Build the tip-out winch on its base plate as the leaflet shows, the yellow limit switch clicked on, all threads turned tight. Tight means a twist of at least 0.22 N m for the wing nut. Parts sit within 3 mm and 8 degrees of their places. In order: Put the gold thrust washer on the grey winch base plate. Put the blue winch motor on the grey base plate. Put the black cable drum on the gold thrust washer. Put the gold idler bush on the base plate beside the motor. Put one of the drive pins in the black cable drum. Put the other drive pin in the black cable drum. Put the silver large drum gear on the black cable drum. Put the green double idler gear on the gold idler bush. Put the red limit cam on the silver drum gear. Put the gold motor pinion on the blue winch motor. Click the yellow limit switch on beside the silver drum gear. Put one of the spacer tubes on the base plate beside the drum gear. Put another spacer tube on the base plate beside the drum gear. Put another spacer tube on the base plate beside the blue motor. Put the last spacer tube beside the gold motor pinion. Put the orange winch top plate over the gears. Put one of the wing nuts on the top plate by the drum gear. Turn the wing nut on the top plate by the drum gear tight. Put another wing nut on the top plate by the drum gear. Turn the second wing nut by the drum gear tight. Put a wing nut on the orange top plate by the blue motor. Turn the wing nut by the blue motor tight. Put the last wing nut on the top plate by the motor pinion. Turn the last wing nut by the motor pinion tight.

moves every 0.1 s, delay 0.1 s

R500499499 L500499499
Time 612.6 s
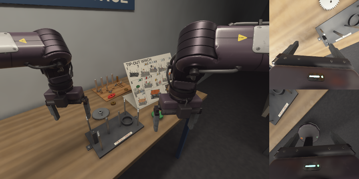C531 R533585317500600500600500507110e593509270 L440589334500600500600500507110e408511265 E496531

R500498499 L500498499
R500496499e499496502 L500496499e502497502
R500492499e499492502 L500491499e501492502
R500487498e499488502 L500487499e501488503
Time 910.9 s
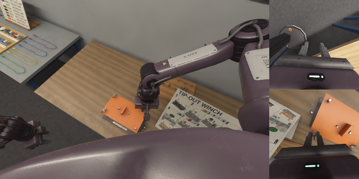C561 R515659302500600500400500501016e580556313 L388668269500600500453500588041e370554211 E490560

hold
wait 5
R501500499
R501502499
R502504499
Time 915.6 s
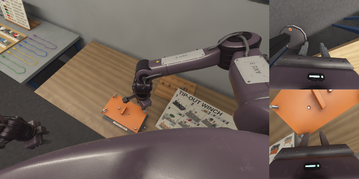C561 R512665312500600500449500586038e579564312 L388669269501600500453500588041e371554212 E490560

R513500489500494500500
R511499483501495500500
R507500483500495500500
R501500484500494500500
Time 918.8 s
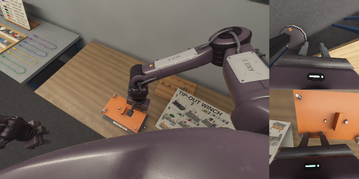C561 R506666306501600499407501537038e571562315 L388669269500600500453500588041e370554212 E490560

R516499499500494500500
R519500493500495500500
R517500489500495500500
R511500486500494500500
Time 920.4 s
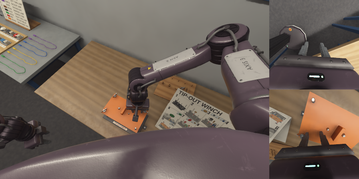C560 R505666305500600500400500504038e568560316 L388669269500600500453500588041e370554212 E490560

R516500504500494500500
R520499499500495500500
R518499495500495500500
R514500491501494500500
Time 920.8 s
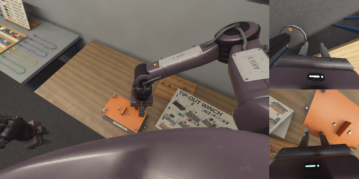C561 R510666307500600499400500496037e574559314 L388669269501600500453500588041e370554211 E490560

R510500480500494500500
R505500471500495500500
R501500473500495499500
R498499483500495499500
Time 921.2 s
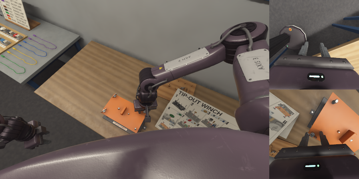C561 R514666300500600500401500487038e576559313 L388669268500600500453500588041e370554211 E490560

R502499504500497500500
R508500518e509492499
R508500516
hold
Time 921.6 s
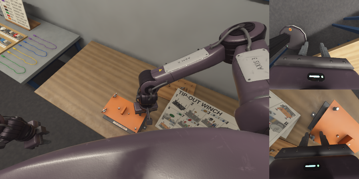C561 R515666301501600500402501482038e577558314 L388669269500600500453500588041e370554212 E490560

hold
R500499498500500500462
hold
R501500499
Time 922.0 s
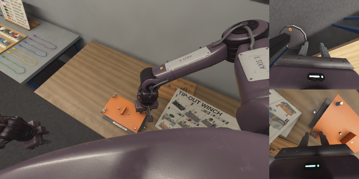C561 R515666302500600500402500482038e577557313 L388668269500600500453500588041e370554211 E490560

hold
hold
hold
hold
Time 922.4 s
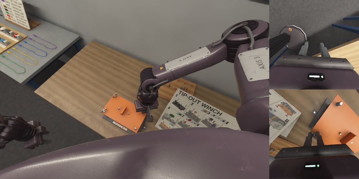C561 R515666302501600500402501483015e577557313 L388668269500600500453500588041e370554211 E490560

hold
R501500499500514500500
R501500499500528500500
R501500499500533500500
R501500499500534500500
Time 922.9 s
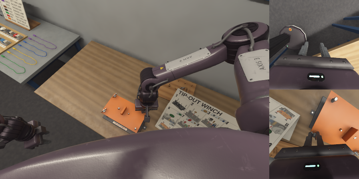C561 R515666302501600500400501503015e578559313 L388669269500600500453500588041e370554211 E490560

R501500499500534500500
R501500499501534500500e501505499
R501500499501534500500
R501500499500533500500
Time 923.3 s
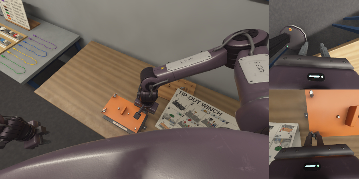C561 R515666302501600500412501547015e579562312 L388668269500600500453500588041e370554211 E490560

R501500500500529500500
R501500500500524500500
R501500499500522501500
R501500499500520501500
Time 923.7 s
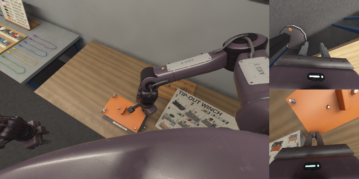C561 R515666302501600500444501583015e581565311 L388668269500600500453500588041e370554211 E490560

R501500499500513500500
hold
hold
hold
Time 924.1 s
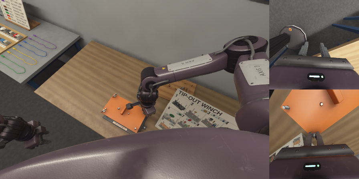C561 R515666302500600500459500591015e582566310 L388668269500600500453500588041e370554211 E490560

hold
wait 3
R501500500500507500500
R501500500500513500500
R501500500500516500500
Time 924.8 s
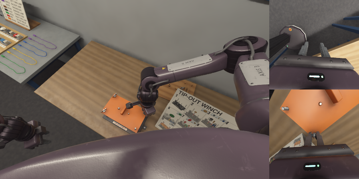C561 R515666302501600500464501593015e582566310 L388668269500600500453500588041e370554211 E490560

R501500500500515500500
R501500500500510500500
hold
hold
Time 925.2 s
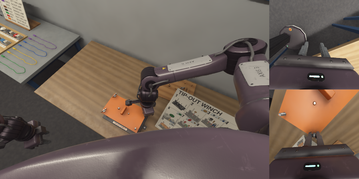C561 R515666302500600499478501598016e582568310 L388668269500600500453500588041e370554212 E490560

R501500500500503500517
hold
hold
hold
hold
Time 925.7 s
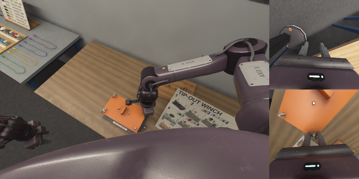C561 R515666303500600500480501598031e582568310 L388668269500600500453500588041e370554212 E490560

hold
hold
hold
R501487499e500491502
R502474500e502482503
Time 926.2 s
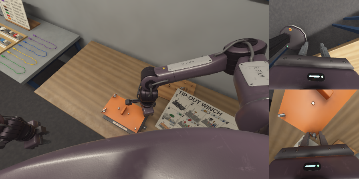C561 R515666302501600499481501598033e582568310 L388668269500600500453500588041e370554211 E490560

R504467507501501500500e504472504
R509468517500502500500e507471501
R517475533500504500500e517478495
R525486547500505500500e520485492
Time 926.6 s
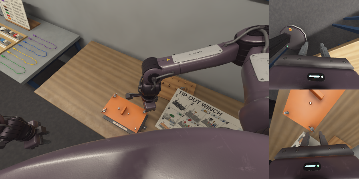C561 R516655305500600500481500598033e585557311 L388669269500600500453500588041e370554211 E490560

R532496553500506500500e521492490
R536502552500507501500e518497490
R541507548500507501500e517498490
R545512542501507500500e513501492
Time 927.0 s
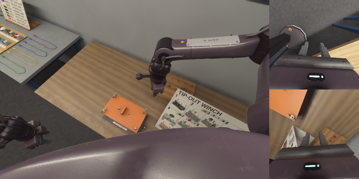C561 R529651328500600500491500600033e594554306 L388669269500600500453500588041e370554212 E490560

R548513537501507500500
R551515533501507500500
R555518527501507500500
R557520522500506500500
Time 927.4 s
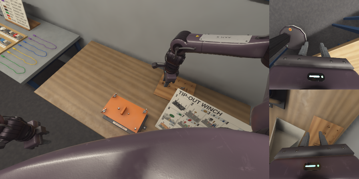C561 R550657345500600500502500600033e600554302 L388668269500600500453500588041e370554211 E490560

R558521517500506500500e508506493
R556521512501506500500e507505494
R550521507501505500500
R540520503501504500500
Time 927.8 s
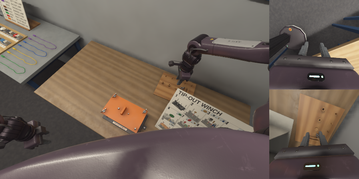C561 R572665353499600499510501599033e605557297 L387668268500600500453500588041e370554211 E490560

R525518501
R511515500500501499500
R503510500
R500505499
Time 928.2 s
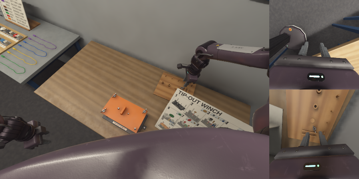C561 R587674355500600500515500599033e605560297 L387668269500600500453500588041e369554211 E490560

hold
R500500498
hold
hold
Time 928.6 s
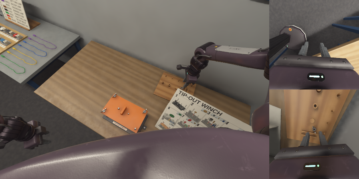C561 R587676355500600500515500599033e604561297 L387668268500600500453500588041e370554211 E490560

hold
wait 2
R500499499
R499499499
hold
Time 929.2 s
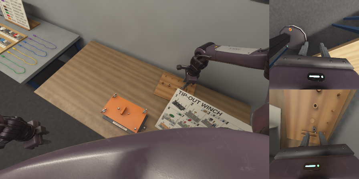C561 R587676355500600500515500599033e604561297 L387668269500600500453500588041e370554211 E490560

R500499499
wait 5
R500509499
R501519499500501501500
R501526499
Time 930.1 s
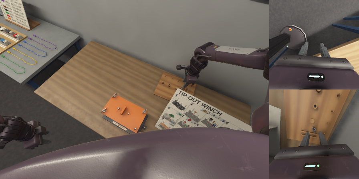C561 R587676355500600500515500599033e604562298 L387668269500600500453500588041e370554211 E490560

R500527500501501500500
R500522499
R500514499
R500506499
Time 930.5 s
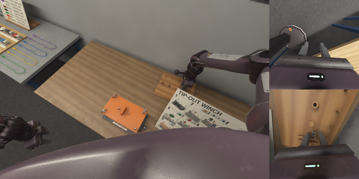C561 R587689355500600500517500599033e599569299 L387668268500600500453500588041e370554211 E490560

hold
R501499499
R501499499500500500467
hold
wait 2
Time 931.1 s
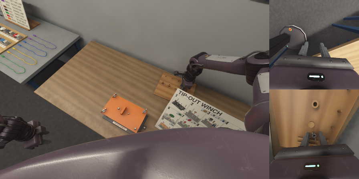C561 R587690355500600500517500599033e598570300 L387668269500600500453500588041e370554211 E490560

hold
hold
hold
hold
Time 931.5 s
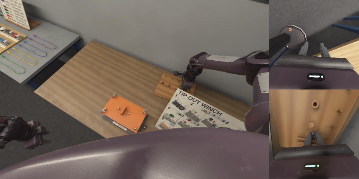C561 R587690355500600500517500599015e598570300 L387668268500600500453500588041e370554211 E490560

hold
hold
R500488499
R498476499
R487471498500495500500e505480501
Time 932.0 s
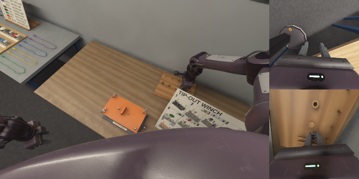C561 R587689355500600500517500599015e599569299 L387668268500600500453500588041e370554211 E490560

R473472496500488500500e500482505
R457473495500482500500
R446474492499476500500
R441476488499473500500
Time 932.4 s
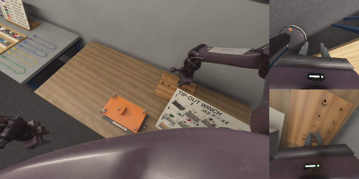C561 R578678354500600501505499600015e601561300 L387668269500600500453500588041e369554211 E490560

R440478484500471500500
R442480479500470500500e479487515
R443481475500469500500
R445483469500468500500
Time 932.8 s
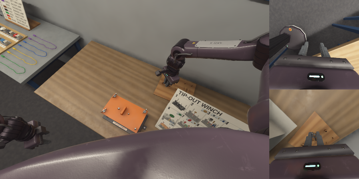C561 R549667348500600500458500591015e595556305 L387669268500600500453500588041e370554211 E490560

R448484464500467500500
R453484459500466500500
R457485454500466500500e476491511
R462487449500467500500e474491509
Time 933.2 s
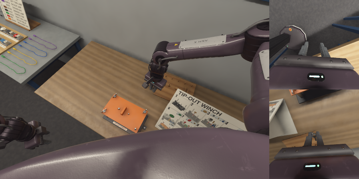C561 R526660333500600501419500558015e586553310 L388669268500600500453500588041e370554212 E490560

R466489445499467500500e474492509
R471491442499468500500
R476493441500469500500
R482495440500471500500
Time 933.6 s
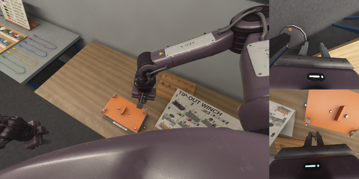C561 R510655309500600500401500511015e574549314 L388669269500600500453500588041e370554211 E490560

R486497441500473500500
R490502448500477500500e465505504
R494506458499482500500e470507502 Le500500502
R497510474499489501500
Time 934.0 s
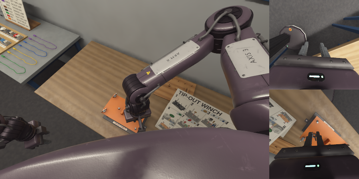C561 R503655285500600501404501471015e560552317 L388669269500600500453500588041e370554212 E490560

R500513487500495500500
R501509495
R501505499
R501502499
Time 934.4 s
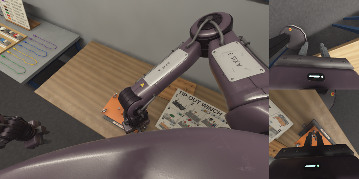C561 R502658278500600501408501460015e554555317 L388669269500600500453500588041e370554212 E490560

R501501499
hold
hold
hold
hold
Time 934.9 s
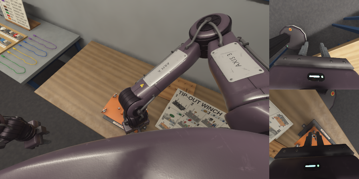C561 R502659278500600501408500461015e553555317 L388669269500600500453500588041e370554212 E490560

hold
R502500500
hold
hold
R502499499
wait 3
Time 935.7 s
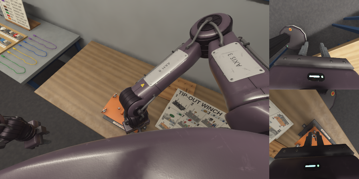C561 R502659278500600501408500461015e554555317 L388669269500600500453500588041e370554212 E490560

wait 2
R501500499
R501501498499500501500
R501502497
R501502498
R501502499
R501503499
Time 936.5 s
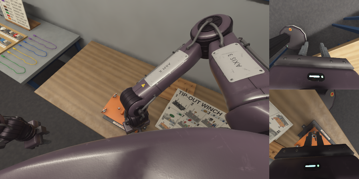C561 R502660277499600500408499461015e554556317 L388669269500600500453500588041e370554212 E490560

R501505499
R501505500
R501505499
R501505499
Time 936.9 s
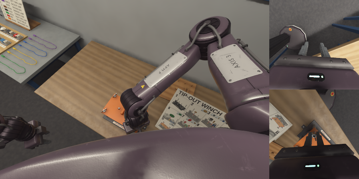C561 R502662278499600500408499461015e554557317 L388669269500600500453500588041e370554212 E490560

R502505499
R502505499
R501504499
hold
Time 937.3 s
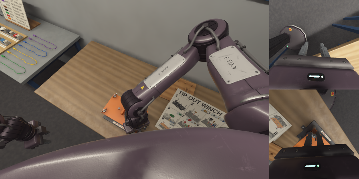C561 R502665278499600500408499461015e554559317 L388669269500600500453500588041e370554212 E490560

hold
R501500499500522500500
R500500499500545500500
R500500499499553500500e507514497
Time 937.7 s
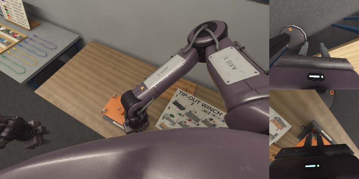C561 R502665277499600500404499473015e555560316 L388669269500600500453500588041e370554212 E490560

R500500499499553500500
R500500500500554500500
R500500500500550500523
R500500499500531500500
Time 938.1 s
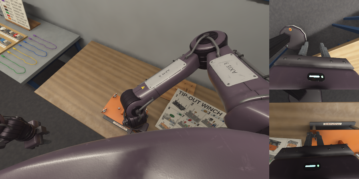C561 R501665277499600500414500552015e559567315 L388669269500600500453500588041e370554212 E490560

R501500499
hold
hold
R501499499500500500500
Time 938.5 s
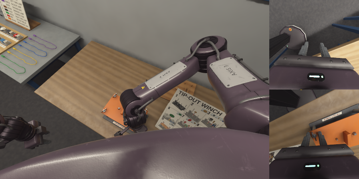C561 R501665278500600500432500573036e559569314 L388669269500600500453500588041e370554212 E490560

hold
hold
hold
R495500497500498500500e490498501
R489500496500495500500
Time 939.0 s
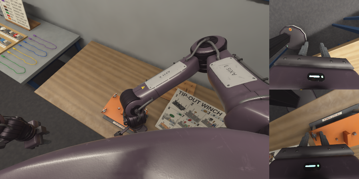C561 R501665278500600500432500573038e559569315 L388669269500600500453500588041e370554212 E490560

R487499497500494500500
R488499498500495500500
R487500503500495500500
R486500509500494501500
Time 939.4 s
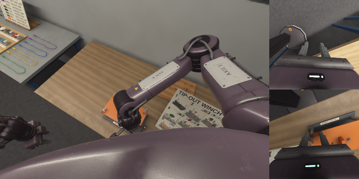C561 R496665277500600500426500568038e553569315 L388669269500600500453500588041e370554212 E490560

R490499512500495501500
R497499513500495500500
R507500517500495500500
R516500521500495500500
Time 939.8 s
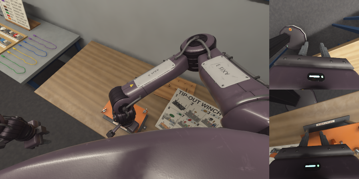C561 R491665281500600499421500561038e551568315 L388668269500600500453500588041e370554212 E490560

R518500516501494500500
R516500506501494501500
R516500495500495500500
R517500489500495500500
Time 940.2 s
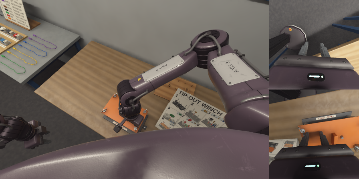C561 R497665287499600500416500554038e559565315 L388668269500600500453500588041e370554211 E490560

R513500487500494500500
R507500485500494500500
R497500478500494500500e482502500
R490500473500495499500
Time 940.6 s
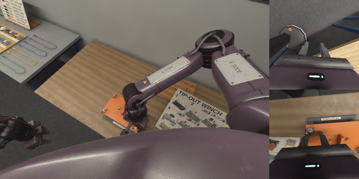C561 R502665283499600500412499547037e561565315 L388668269500600500453500588041e370554211 E490560

R487499477500495500500
R487499487500495500500
R486499498500495500500
R484500505500494500500
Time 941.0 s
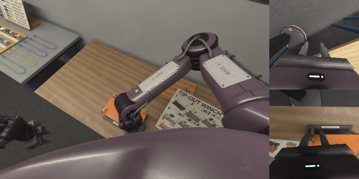C561 R497665275500600500409500541038e551567315 L388669269500600500453500588041e370554211 E490560

R486500508500494501500
R492499511500495501500
R500499519500495501500
R508500525500495500500
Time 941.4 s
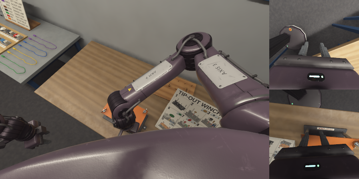C561 R491665278500600500405500532038e548567315 L388669269500600500453500588041e370554212 E490560

R511500520500495500500
R512500511500494500500
R517500500500494500500
R520500495501494500500
